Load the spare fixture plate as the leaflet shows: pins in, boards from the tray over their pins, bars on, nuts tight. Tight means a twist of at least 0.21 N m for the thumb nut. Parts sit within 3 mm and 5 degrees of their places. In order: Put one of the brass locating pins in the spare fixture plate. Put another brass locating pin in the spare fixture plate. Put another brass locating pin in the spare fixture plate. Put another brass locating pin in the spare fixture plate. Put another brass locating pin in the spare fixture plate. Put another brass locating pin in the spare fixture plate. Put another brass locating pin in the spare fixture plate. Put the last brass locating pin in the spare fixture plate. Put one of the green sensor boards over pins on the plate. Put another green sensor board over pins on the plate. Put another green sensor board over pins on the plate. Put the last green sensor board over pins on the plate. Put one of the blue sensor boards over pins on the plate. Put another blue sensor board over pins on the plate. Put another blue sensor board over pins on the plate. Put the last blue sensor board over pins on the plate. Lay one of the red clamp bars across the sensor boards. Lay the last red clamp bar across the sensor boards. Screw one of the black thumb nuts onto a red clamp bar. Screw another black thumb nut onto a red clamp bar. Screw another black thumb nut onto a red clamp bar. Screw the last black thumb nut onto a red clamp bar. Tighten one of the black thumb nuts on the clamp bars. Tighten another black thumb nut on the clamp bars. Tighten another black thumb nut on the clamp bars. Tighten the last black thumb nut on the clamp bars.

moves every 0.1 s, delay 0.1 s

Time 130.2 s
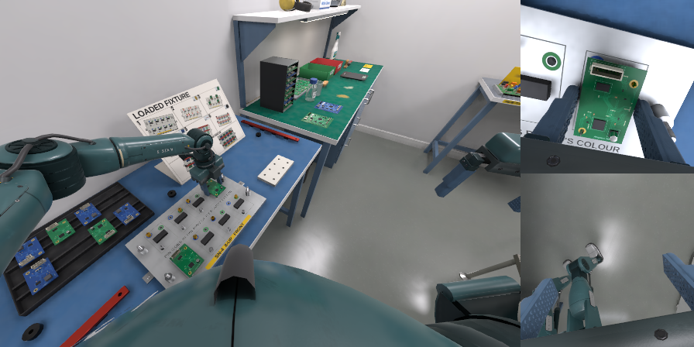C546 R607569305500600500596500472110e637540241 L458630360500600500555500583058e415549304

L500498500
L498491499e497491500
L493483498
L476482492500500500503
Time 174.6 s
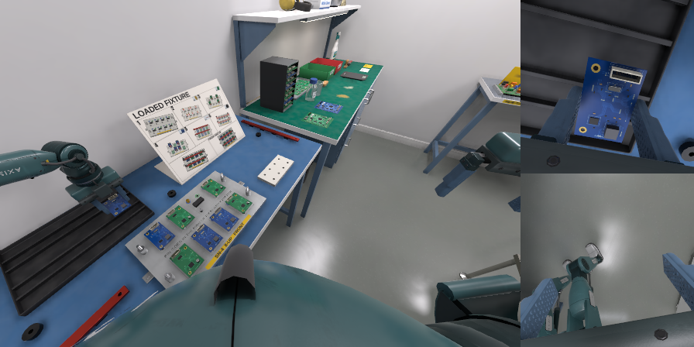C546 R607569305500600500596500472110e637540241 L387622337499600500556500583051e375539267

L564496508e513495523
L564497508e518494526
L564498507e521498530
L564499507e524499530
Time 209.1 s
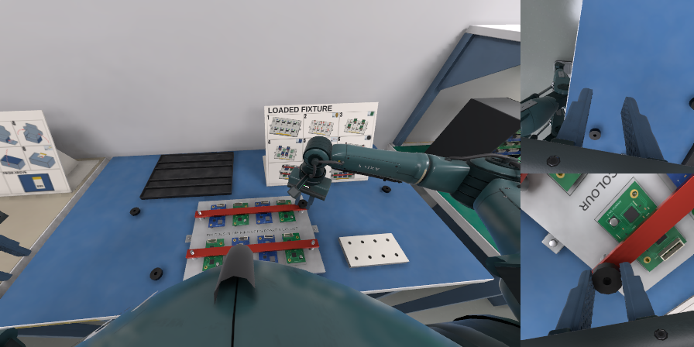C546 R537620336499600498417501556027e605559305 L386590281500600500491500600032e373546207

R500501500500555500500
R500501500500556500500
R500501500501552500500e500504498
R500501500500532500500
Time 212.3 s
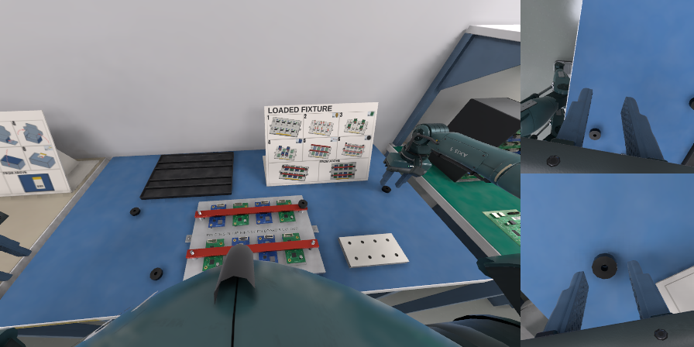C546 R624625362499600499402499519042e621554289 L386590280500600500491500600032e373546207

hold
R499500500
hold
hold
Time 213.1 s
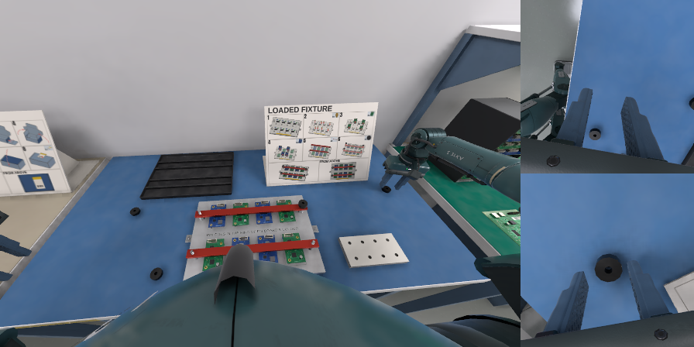C546 R625628362500600500403500525042e621556290 L386590281500600500491500600032e373546207

R500510500
R500505500500500500460
R500502500500500500460
R500501500500500500460
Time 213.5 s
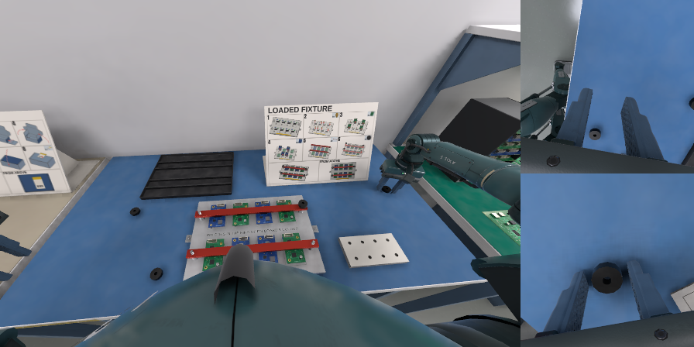C546 R624633362500600500404500528042e619558290 L386590280500600500491500600032e373546207

R500500500500500500467
hold
hold
R499498500500499500500
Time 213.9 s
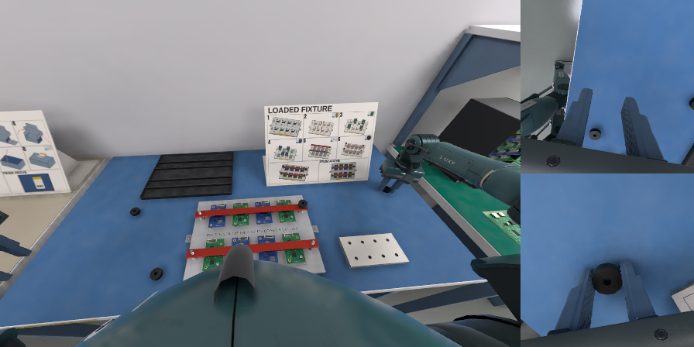C546 R624633362500600500404500528028e619558291 L386590280500600500491500600032e373546207

R495491497500495500500
R489482493500489500500
R478479485500478501500e515485483
R467481478500467501500e516484481
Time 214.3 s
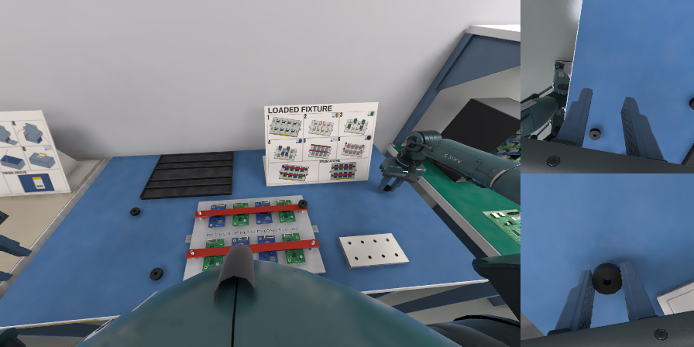C546 R621628360500600500401500515028e622556288 L386590280500600500491500600032e372546207

R461485474499461501500
R459487473499460501500
R460489474499460500500
R460491473499459500500
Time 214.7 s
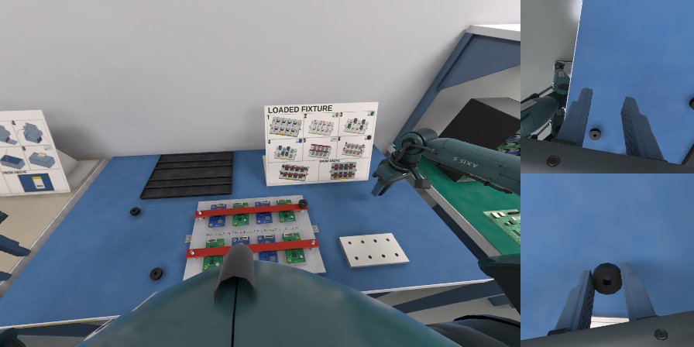C546 R604621349500600501409500458028e628550280 L386590280500600500491500600032e373546207

R459492473499459501500
R459492473499460501500
R459492474499459500500
R460493474499459500500
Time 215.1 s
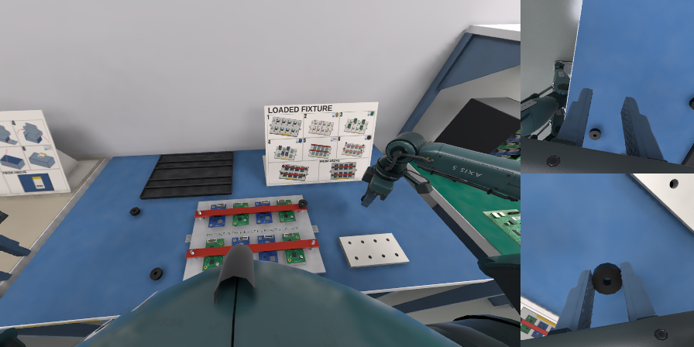C546 R587617337500600501450501413028e629548277 L386590281500600500491500600032e372546207

R459494473499459501500
R459494473499460501500
R459495473499460500500
R460495474500460500500e490503517
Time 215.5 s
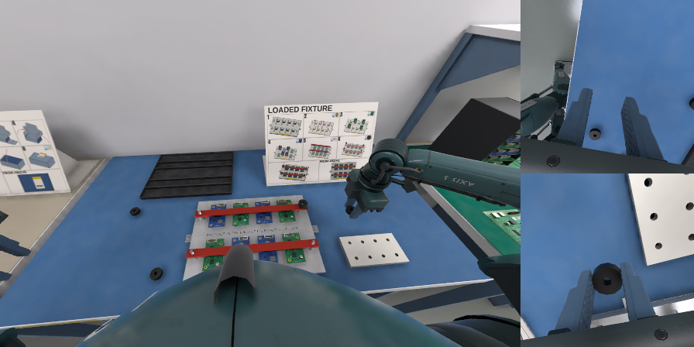C546 R571614326500600500503500400028e628550279 L386590281500600500491500600032e372546207

R459496474500460500500
R459497473499459500500
R459499473499459500500
R462501475499462501500
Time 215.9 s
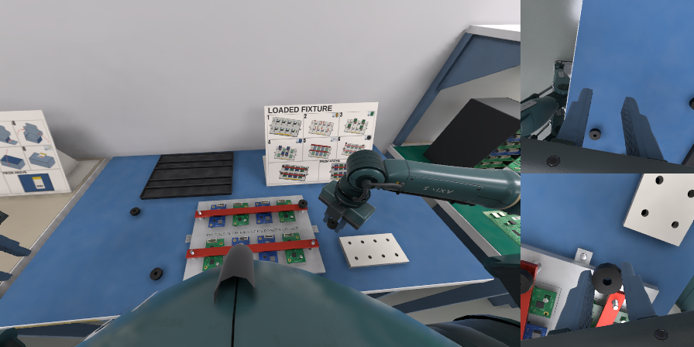C546 R553613314501600500561500421028e623552288 L386590281500600500491500600032e373546207

R471506481500471501500
R481510487500481500500
R491507494500491500500
hold
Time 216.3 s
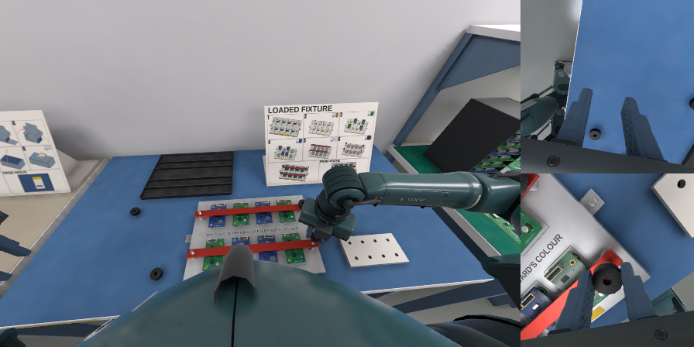C546 R540616305500600500591500458028e614557297 L386590280500600500491500600032e373546207

hold
hold
R501503500
R502507500
R502507500
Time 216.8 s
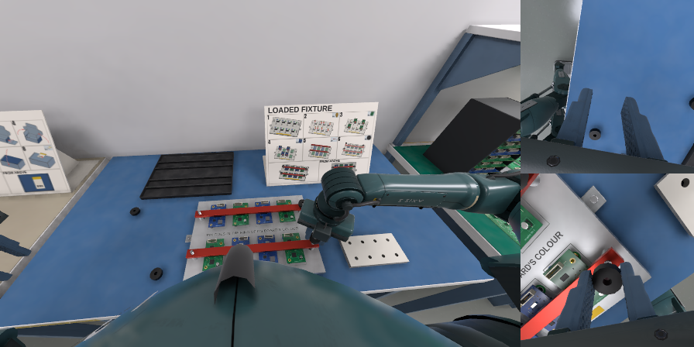C546 R540616305500600500591500458028e614558297 L386590280500600500491500600032e373546207

R501505500
R500504500
R500503500
R500502500
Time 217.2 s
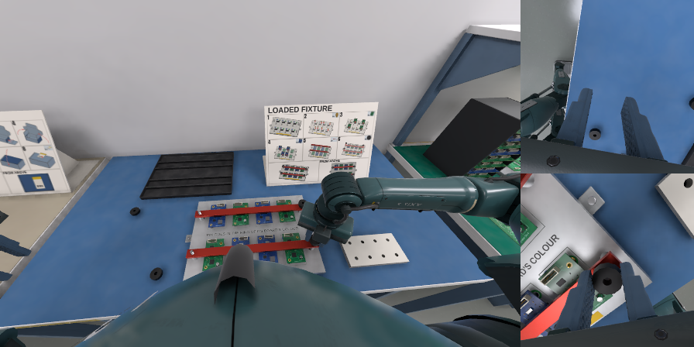C546 R540619305500600500591500458028e614559296 L386590280500600500491500600032e373546207

hold
hold
R500502500
R500503500
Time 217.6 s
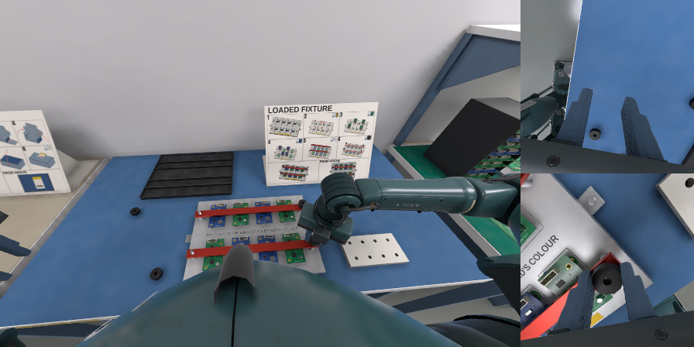C546 R540619305500600500591500458028e614559296 L386590280500600500491500600032e373546207

hold
R500501500500504500500
R500501500500524500500
R500501500500545500500e502504498
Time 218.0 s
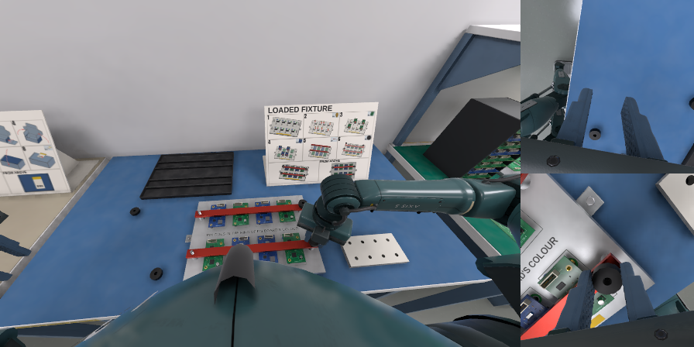C546 R540620305500600500587500451028e614560296 L386590280500600500491500600032e373546207

R500501500500554500500
R500501500500555500500
R500501501501555501500
R500501501501556500500
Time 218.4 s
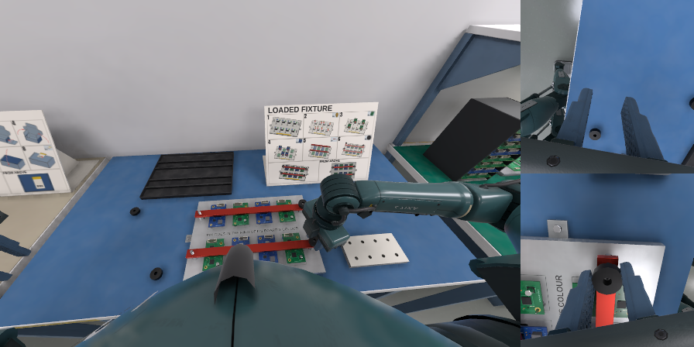C546 R540620305500600500526500403028e614562295 L386590280500600500491500600032e373546207

R500501501500556500500e499506498
R500501501501556500500
R500501501501556500500
R500501501500555500500
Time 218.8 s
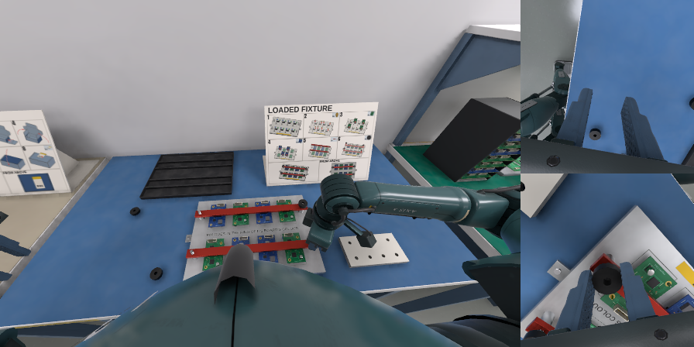C546 R540620305500600500454500411028e614565294 L386590281500600500491500600032e373546207

R500501501501555500500
R500501502501556500500
R500501502500556500500e499507496
R500501502500556500500
